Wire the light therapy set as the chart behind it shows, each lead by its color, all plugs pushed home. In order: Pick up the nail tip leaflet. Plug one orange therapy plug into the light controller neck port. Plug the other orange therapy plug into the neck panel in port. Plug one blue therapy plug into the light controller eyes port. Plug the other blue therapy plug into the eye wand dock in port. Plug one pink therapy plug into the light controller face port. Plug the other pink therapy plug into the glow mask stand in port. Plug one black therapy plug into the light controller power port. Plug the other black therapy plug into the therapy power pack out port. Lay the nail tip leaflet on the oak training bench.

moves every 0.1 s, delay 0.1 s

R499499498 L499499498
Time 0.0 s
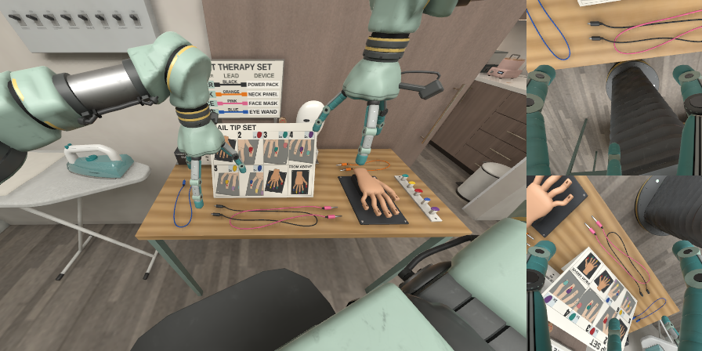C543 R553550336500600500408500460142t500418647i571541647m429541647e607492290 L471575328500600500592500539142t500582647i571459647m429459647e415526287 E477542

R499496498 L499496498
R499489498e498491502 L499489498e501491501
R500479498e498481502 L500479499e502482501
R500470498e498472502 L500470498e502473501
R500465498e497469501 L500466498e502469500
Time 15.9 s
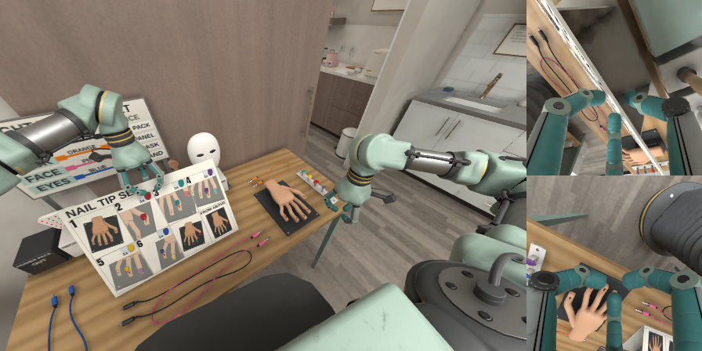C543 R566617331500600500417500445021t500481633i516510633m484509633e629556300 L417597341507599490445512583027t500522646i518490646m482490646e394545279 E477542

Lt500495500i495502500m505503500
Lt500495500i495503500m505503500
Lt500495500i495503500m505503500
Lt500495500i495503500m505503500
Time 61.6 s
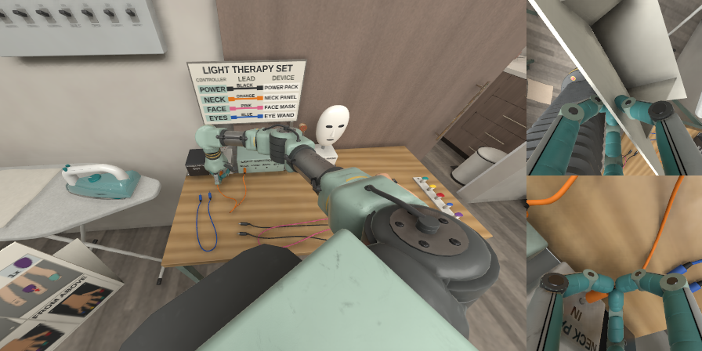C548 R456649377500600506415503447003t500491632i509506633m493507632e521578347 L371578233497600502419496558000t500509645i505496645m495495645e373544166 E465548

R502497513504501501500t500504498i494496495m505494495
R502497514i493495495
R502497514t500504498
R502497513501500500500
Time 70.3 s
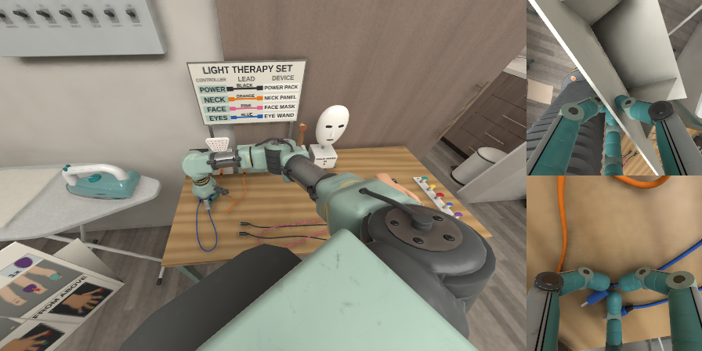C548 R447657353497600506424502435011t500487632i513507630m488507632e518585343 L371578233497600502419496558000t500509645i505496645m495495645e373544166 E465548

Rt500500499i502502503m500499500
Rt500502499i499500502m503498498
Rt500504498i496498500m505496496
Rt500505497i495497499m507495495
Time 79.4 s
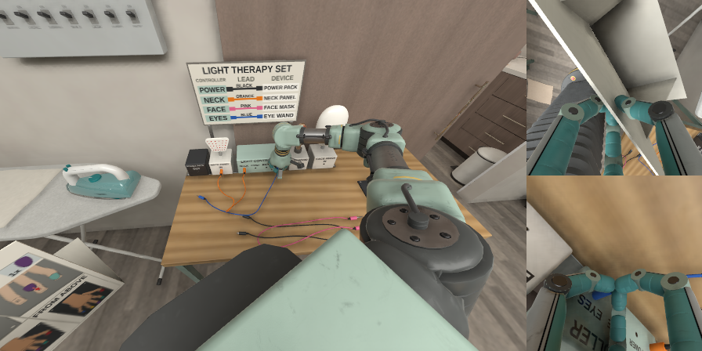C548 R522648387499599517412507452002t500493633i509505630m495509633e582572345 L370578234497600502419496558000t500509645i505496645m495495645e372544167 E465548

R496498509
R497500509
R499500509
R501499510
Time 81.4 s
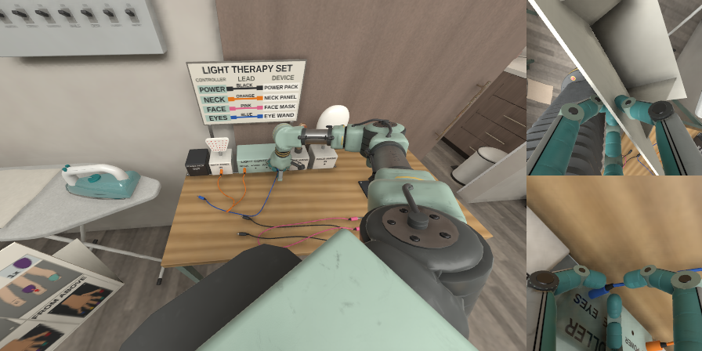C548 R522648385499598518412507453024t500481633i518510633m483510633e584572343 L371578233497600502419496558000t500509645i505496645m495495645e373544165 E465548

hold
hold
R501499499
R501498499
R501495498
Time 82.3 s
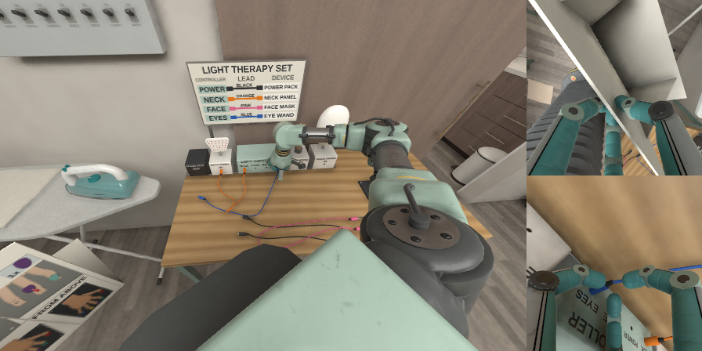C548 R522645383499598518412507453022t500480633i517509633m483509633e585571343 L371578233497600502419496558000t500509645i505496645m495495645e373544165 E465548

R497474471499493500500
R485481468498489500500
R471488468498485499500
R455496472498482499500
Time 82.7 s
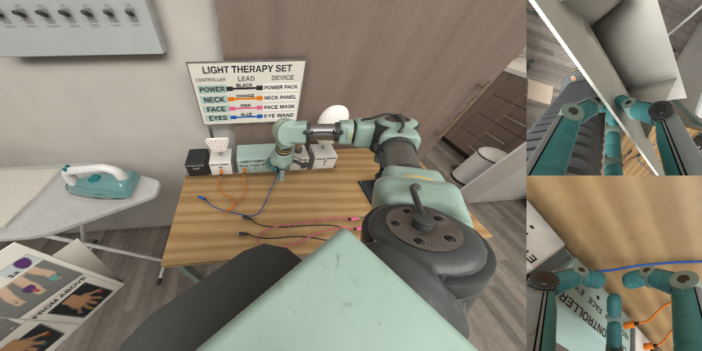C548 R519637374497599517417507445022t500480633i517509633m483509633e588567342 L371578233497600502419496558000t500509645i505496645m495495645e372544165 E465548

R445502475498480499500
R440505477498479499500
R439506477498478499500
R439505477498478499500
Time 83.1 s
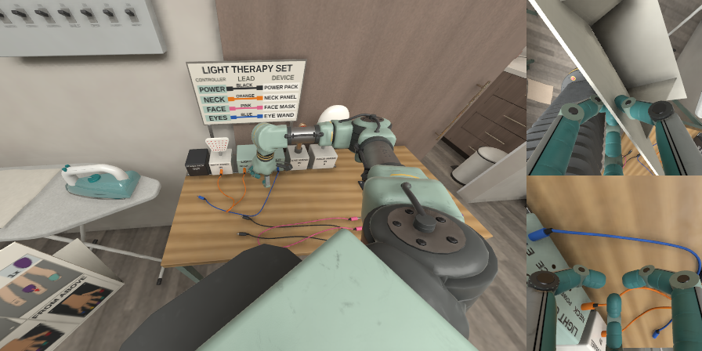C548 R501638366495599514432507427022t500480633i517509633m483509633e576570347 L371578233497600502419496558000t500509645i505496645m495495645e373544165 E465548

R440505479498479499500
R440505483498479499500
R441505487498479499500
R441505491498478499500
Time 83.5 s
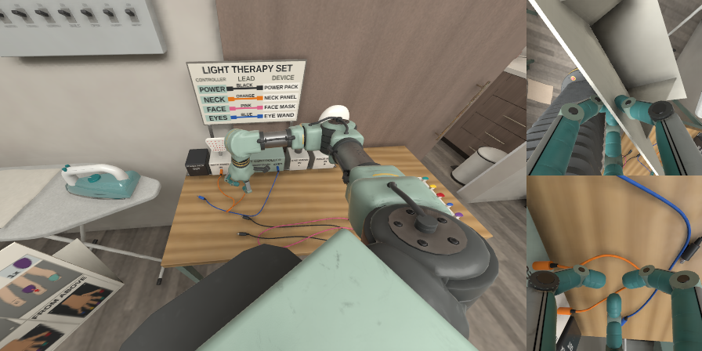C548 R480640359494599510453506412022t500480633i517509633m483509633e557574350 L371578233497600502419496558000t500509645i505496645m495495645e373544165 E465548

R441505493499479499500
R441505495499479499500
R441505495499479499500
R443504495499479499500
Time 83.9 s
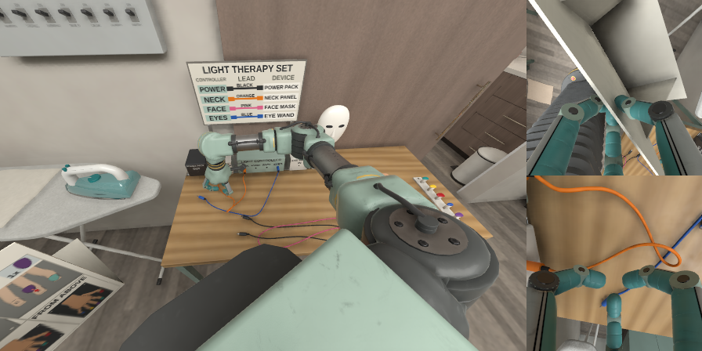C548 R460642357494600506477504403022t500480633i517509633m483509633e536577350 L371578233497600502419496558000t500509645i505496645m495495645e373544165 E465548

R447504495499480500500
R458503496500485500500
R471502498500489500500
R486500499
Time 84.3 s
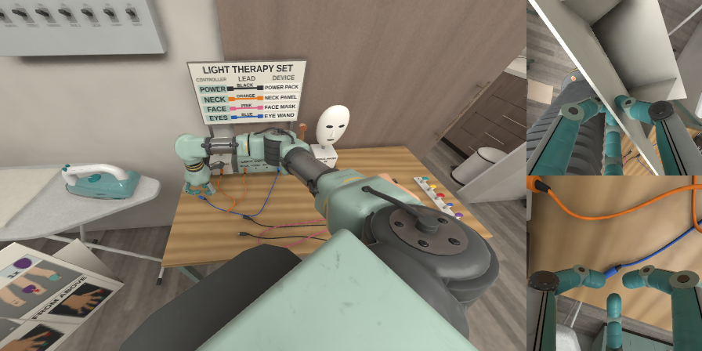C548 R442644355494600503498503400022t500480633i517509633m483509633e517579345 L371578233497600502419496558000t500509645i505496645m495495645e373544165 E465548

R495499500
hold
hold
hold
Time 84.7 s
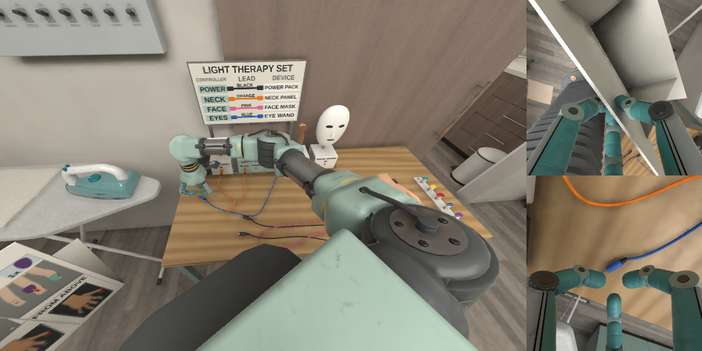C548 R439644355494600503502503400022t500480633i517509633m483509633e513579343 L371578233497600502419496558000t500509645i505496645m495495645e373544165 E465548

R504503498t500504500i497498500m503498500
R506508496500501501500t500502499i497498499m503499499
R510516495500503501500t500503500i497499500m503499500
R513522494500504501500t500501499i498499499m502499499
R513525495t500503498i496498497m504497497
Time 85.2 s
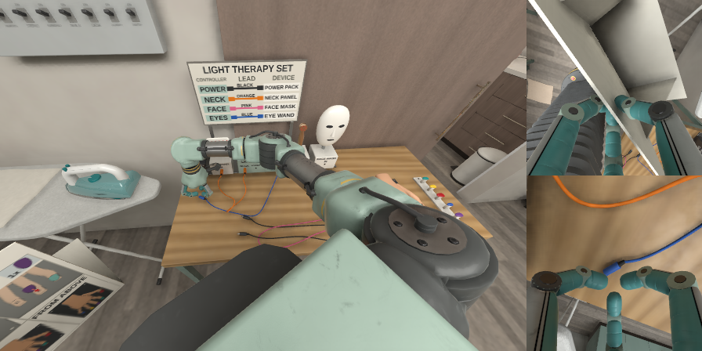C548 R440647355493600503501503400017t500483633i514508632m486508632e514581343 L371578233497600502419496558000t500509645i505496645m495495645e373544165 E465548

R510524496500502500500t500500499i499499500m501499500
R505520497t500502499i497498499m503498499
R503515499500501500500t500500502i502501502m498501502
R502510499t500500501
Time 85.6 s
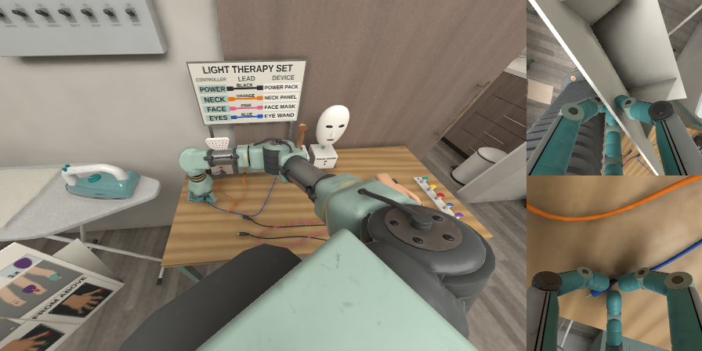C548 R443656353494600503498503400012t500485631i512507631m488507631e517586342 L371578233497600502419496558000t500509645i505496645m495495645e373544165 E465548

R502505500t500499501
R502505500i503502503
R501504500
Ri504503505
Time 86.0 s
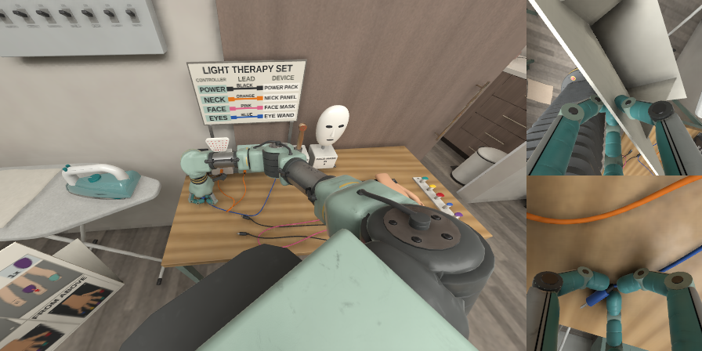C548 R443658354493600503497503400013t500485632i511506629m487507632e516587342 L371578233497600502419496558000t500509645i505496645m495495645e373544166 E465548

Ri505503505
Ri505503506
Rt500504500i501501505m503498500
Rt500505500i499500503m504498500
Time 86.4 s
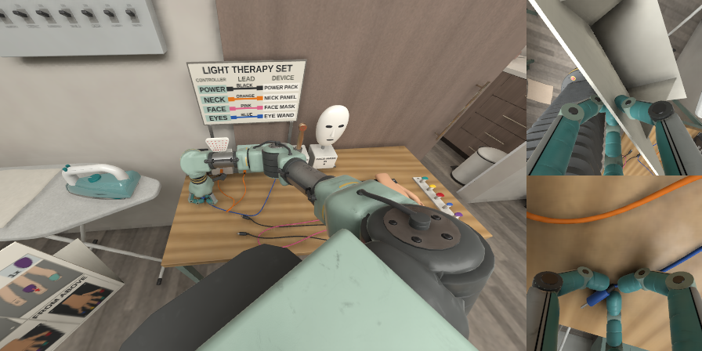C548 R443658354493600503497503400013t500485632i512507629m487508632e516587341 L371578233497600502419496558000t500509645i505496645m495495645e373544166 E465548

Ri503502503m504498500
Rt500501500i501500502m502499499
Rt500502498i497498500m504497497
Rt500504497i495497499m506495495
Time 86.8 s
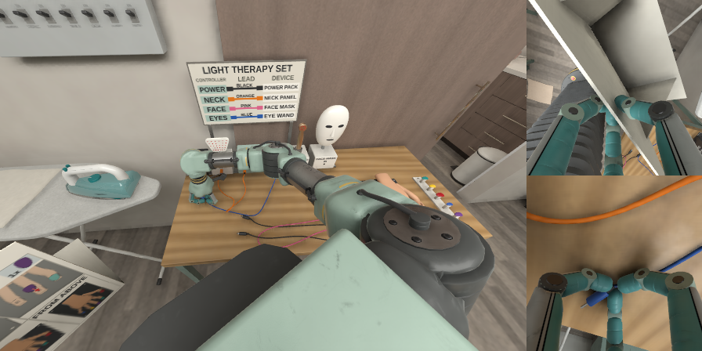C548 R443658354493600503497503400008t500489632i511507629m490507632e516587342 L371578233497600502419496558000t500509645i505496645m495495645e373544166 E465548

Ri495497499
hold
Rm504497497
hold
hold
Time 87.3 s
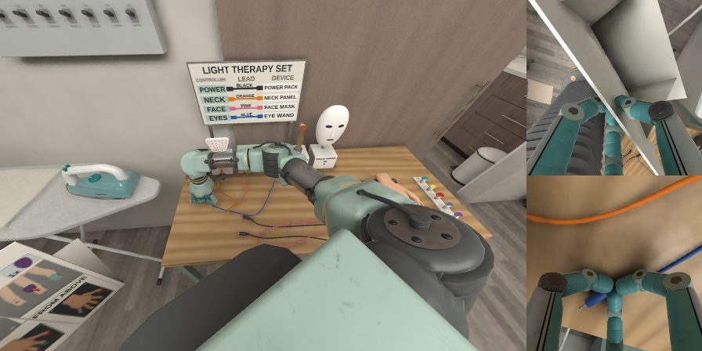C548 R443658354493600503497503400004t500490631i509506628m492505631e516587341 L371578233497600502419496558000t500509645i505496645m495495645e373544166 E465548

R501500500
R501497499
R501490498
R502483496500501500500t500502499i498498501m502498498
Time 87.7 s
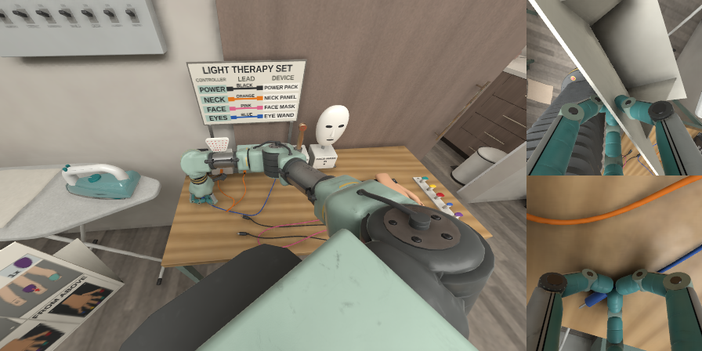C548 R443658354493600503497503400004t500490631i509506629m492505631e516587341 L371578233497600502419496558000t500509645i505496645m495495645e373544166 E465548

R505473491500503500500
R508467485500505500500i500500501m502497499
R512461477500508499500t500501500i501500501m501498499
R514458472499509499500
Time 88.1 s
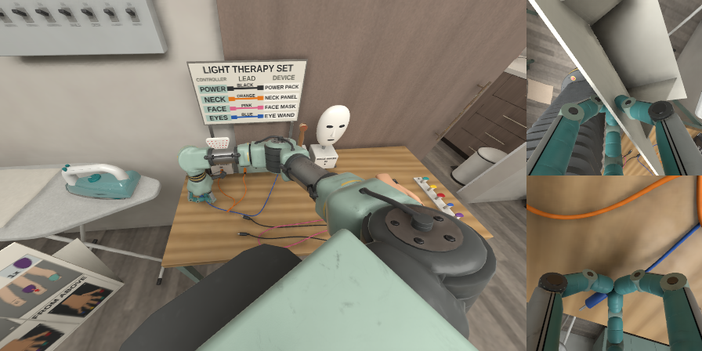C548 R445651351494600503494503400003t500490631i508504630m492506631e519583343 L371578233497600502419496558000t500509645i505496645m495495645e373544165 E465548

R516455466499511499500t500502499i499500500m502497498
R518454465498511499500t500503499m503497498
R524455467498512498500i498499499
R532458473498512498500t500504498i497498498m504496497
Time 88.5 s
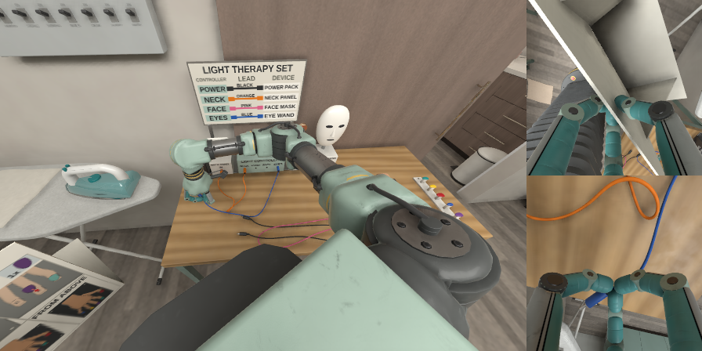C548 R449636340495600504483503402003t500490632i508505630m492506631e522574348 L371578233497600502419496558000t500509645i505496645m495495645e373544165 E465548

R543462482498512498500t500505498i497498498m505495496
R551465489498512498500t500504498
R556467494498512498500t500503499i499500500m503496498
R558469496498512498500
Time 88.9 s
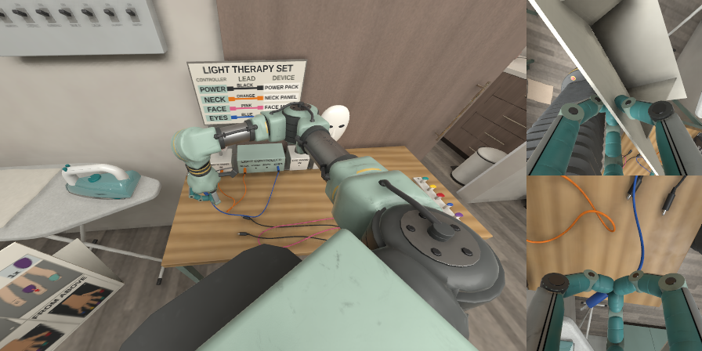C548 R459625333496600503471502404001t500491632i506504630m493506632e531562352 L371578233497600502419496558000t500509645i505496645m495495645e373544166 E465548

R558472498498512498500
R558477501498512498500
R558487508498512499500
R558496514499512499500
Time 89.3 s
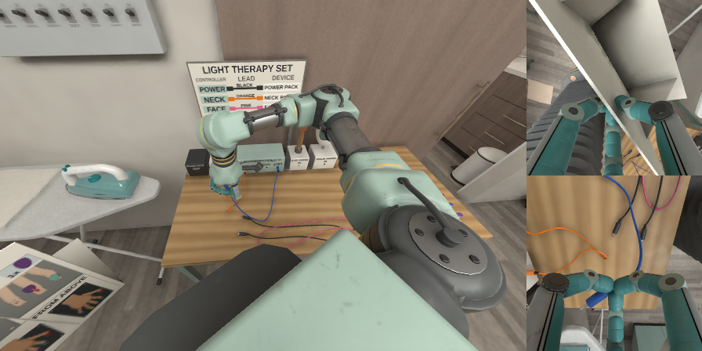C548 R480614332499600501456501410001t500491632i506504630m493506632e548553354 L371578233497600502419496558000t500509645i505496645m495495645e373544165 E465548

R559505520499512499500i499499500m504496497
R559510522498512498500m503496497
R559512524498512499500i500500501m503496498
R558512524498512499500
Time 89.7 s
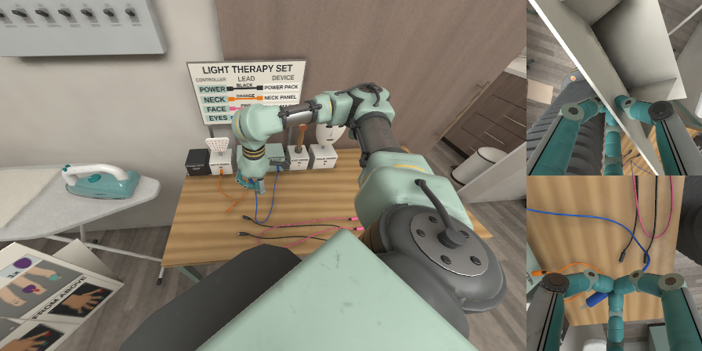C548 R500614338500600500444500417001t500491632i506504630m493506632e569552351 L371578233497600502419496558000t500509645i505496645m495495645e373544165 E465548

R558512525499511499500
R557513525499511498500
R554517526499511499500
R550522528499512499500
